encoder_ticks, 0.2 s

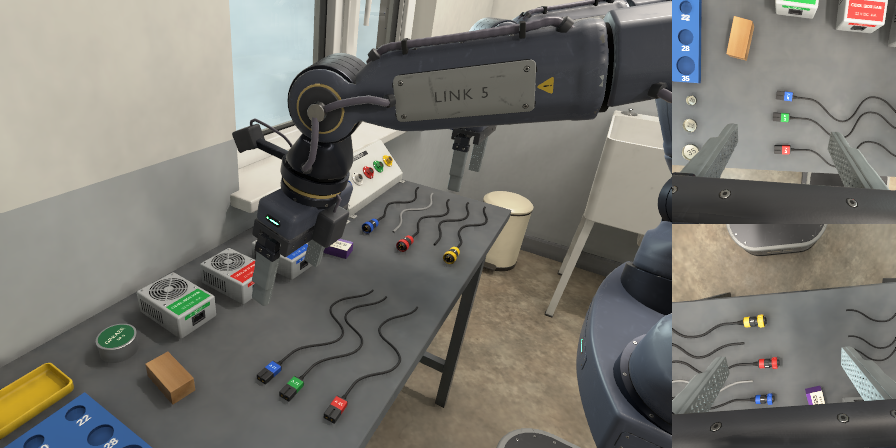R joints -31 34 7 80 -20 80 43, 446 4 225, 0 0 -100, 0 100 0, 110. L joints 17 22 -1 75 -15 65 -17, 528 418 203, 22 -1 -97, -2 -100 0, 88. Torso joints 437. Camera 265 759 508, 45 -75 -48, -84 -54 6
1697,2430,2131,2962,1818,2954,2541,110,2239,2297,2037,2903,1875,2786,1859,88,437

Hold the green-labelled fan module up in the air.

1697,2430,2131,2962,1818,2954,2541,110,2243,2367,2047,2860,1887,2705,1856,88,437
